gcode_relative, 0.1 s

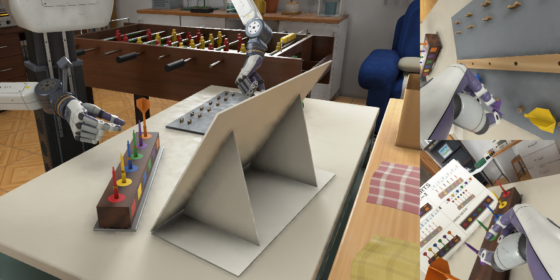R 446 -47 106, 62 73 -27, 76 -65 0, 7, tips 15 31 124, 15 63 126, 7 43 74, -10 40 66, -22 39 59. L 415 454 57, 58 11 -81, 28 90 33, 2, tips 15 -27 124, 18 -44 123, 6 -44 67, -10 -41 59, -21 -40 54. Base. Camera 1279 -425 448, -72 57 -40, 62 78 0

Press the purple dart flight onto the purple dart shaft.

T1 G91 G1 X0.0 Y0.0 Z0.0 A0.0 B0.0 C0.0 S7.8
T2 G91 G1 X0.0 Y0.0 Z0.0 A0.0 B0.0 C0.0 S0.0
T2 M100 (thumb) 0.4 -1.4 -0.2
T2 M100 (little) -0.4 -1.0 -0.8
